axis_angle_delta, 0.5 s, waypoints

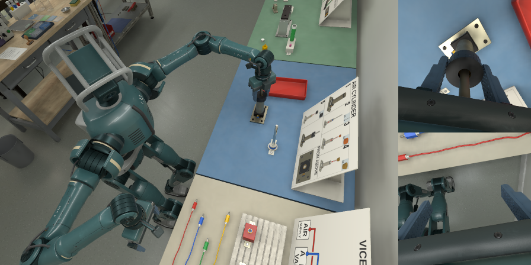R 303 -372 1045, 0 0 -100, 0 -100 0, 110. L 565 333 993, 0 0 -100, 77 63 0, 52. Base. Camera 630 -493 1844, -28 53 -80, 95 29 -14

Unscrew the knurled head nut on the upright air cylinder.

right position: 0.0 0.0 0.0
left position: 0.0 -0.2 0.0; rotation: 0.01 0.01 1.00 4.6; gripper: 5.8
base: 0.0 0.0 0.0
